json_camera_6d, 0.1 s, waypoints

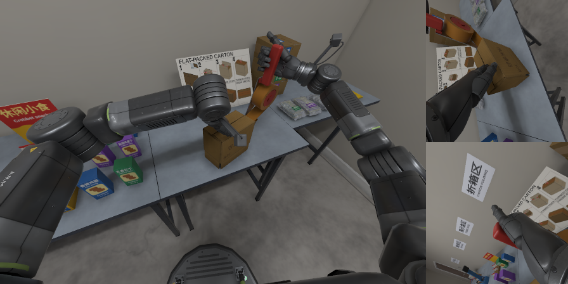R 146 -283 501, -96 -1 -27, -19 -70 69, 0, tips 65 96 79, 22 52 85, 5 42 77, -12 40 73, -30 52 78. L -20 -13 521, -48 52 71, -63 36 -69, 30, tips 55 -104 74, 27 -143 97, 5 -154 100, -18 -145 98, -39 -123 85. Base. Head -6 46. Camera 1373, 0 -66 -75
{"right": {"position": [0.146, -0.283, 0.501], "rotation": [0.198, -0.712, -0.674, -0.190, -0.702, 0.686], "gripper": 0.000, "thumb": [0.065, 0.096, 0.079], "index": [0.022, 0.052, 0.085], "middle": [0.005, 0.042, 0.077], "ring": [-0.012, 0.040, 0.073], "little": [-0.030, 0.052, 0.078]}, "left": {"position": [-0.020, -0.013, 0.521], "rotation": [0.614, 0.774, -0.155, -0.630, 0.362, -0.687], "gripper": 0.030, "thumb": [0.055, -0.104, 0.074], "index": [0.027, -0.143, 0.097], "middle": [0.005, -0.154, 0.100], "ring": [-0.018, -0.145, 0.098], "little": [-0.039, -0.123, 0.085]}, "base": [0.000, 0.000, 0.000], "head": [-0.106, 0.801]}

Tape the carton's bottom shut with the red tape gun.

{"right": {"position": [0.132, -0.277, 0.491], "rotation": [0.185, -0.708, -0.682, -0.194, -0.706, 0.681], "gripper": 0.000, "thumb": [0.064, 0.097, 0.078], "index": [0.022, 0.051, 0.083], "middle": [0.005, 0.043, 0.075], "ring": [-0.012, 0.040, 0.070], "little": [-0.029, 0.051, 0.077]}, "left": {"position": [-0.025, -0.004, 0.527], "rotation": [0.598, 0.783, -0.173, -0.614, 0.309, -0.726], "gripper": 0.016, "thumb": [0.055, -0.104, 0.074], "index": [0.032, -0.132, 0.107], "middle": [0.006, -0.150, 0.105], "ring": [-0.017, -0.145, 0.098], "little": [-0.040, -0.123, 0.085]}, "base": [0.000, 0.001, -0.001], "head": [-0.113, 0.801]}
